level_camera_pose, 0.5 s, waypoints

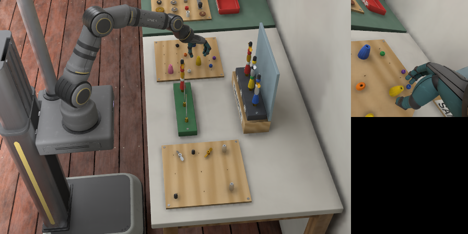R 60 1228 1461, 0 100 -1, 97 0 25, 42, tips 13 12 104, 20 67 105, 5 66 105. Base. Camera 1286, -2 74 67, 100 3 0
R515807615500600499597500525042t500500500i500500500m500500500 B500500500

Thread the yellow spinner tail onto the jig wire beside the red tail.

R515815616501600500597500525028t500507500i500492500m500492500
